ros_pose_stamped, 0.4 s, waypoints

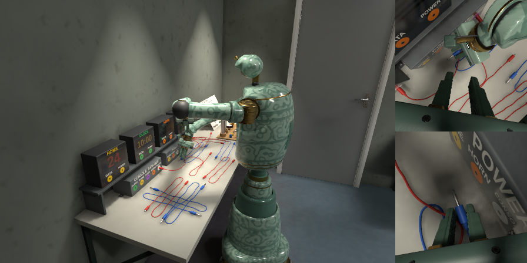R 537 15 23, 17 43 -89, 96 -28 4, 19. L 488 59 238, 19 -27 -94, -82 -57 0, 26. Base. Camera -156 1330 753, 37 -86 -34, -92 -39 -2
right_pose: {position: {x: 0.5374, y: 0.0146, z: 0.0234}, orientation: {x: -0.775, y: -0.584, z: -0.203, w: 0.126}}
right_gripper: {position: 0.0186}
left_pose: {position: {x: 0.4878, y: 0.0592, z: 0.2380}, orientation: {x: 0.873, y: -0.459, z: 0.148, w: 0.077}}
left_gripper: {position: 0.0264}
base: {forward: 0.0000, left: 0.0000, turn_left: 0.000}

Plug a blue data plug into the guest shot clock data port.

right_pose: {position: {x: 0.5451, y: 0.0046, z: 0.0220}, orientation: {x: -0.777, y: -0.588, z: -0.177, w: 0.140}}
left_pose: {position: {x: 0.4909, y: 0.0596, z: 0.2364}, orientation: {x: 0.873, y: -0.459, z: 0.147, w: 0.078}}
base: {forward: 0.0004, left: 0.0001, turn_left: 0.001}
